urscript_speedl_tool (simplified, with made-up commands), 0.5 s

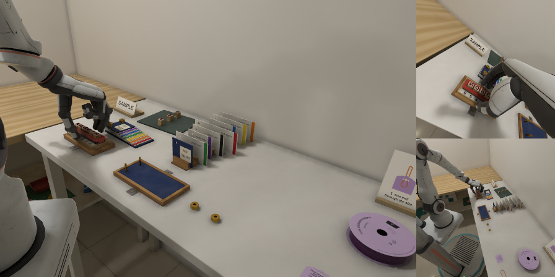R -357 397 838, 3 100 3, 63 -4 78, 54, tips 21 28 177, 34 102 178, 9 103 178, -14 58 84, -31 57 76. Base. Camera 444, 2 44 90, 100 -4 0

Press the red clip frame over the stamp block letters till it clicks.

speedl(in_tool([0.000, 0.000, 0.000, 0.00, 0.00, 0.00]), a=5)
rq_move(123)
set_thumb([0.000, -0.005, -0.001])
set_index([0.000, 0.006, 0.000])
set_middle([0.000, 0.006, -0.001])
set_ring([0.000, 0.000, 0.009])
set_little([0.000, -0.002, 0.010])
set_base([0.000, 0.000, 0.000])
